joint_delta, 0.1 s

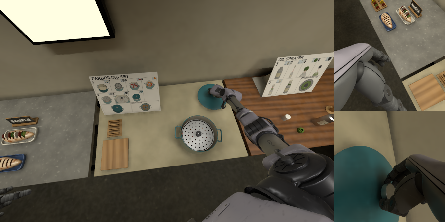R joints 8 36 50 69 -24 -74, 443 -632 42, 17 -38 -91, 95 32 5, 30, tips 15 23 124, 22 68 125, 5 68 125, -11 40 61, -27 38 56. L joints -11 99 134 73 -66 118, 426 385 446, 3 -51 -86, -47 -77 44, 96, tips 15 12 123, 26 -105 124, 5 -106 125, -16 -106 122, -40 -102 103. Torso joints 693. Base. Head -35 66. Camera 209 -34 933, 33 -23 -91, -57 -82 0

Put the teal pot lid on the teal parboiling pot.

R497500503504506496485t503533488i498481494m500482493r500500497l500500498 L499502500500502501500t500500500i500500500m500500500 B500500500
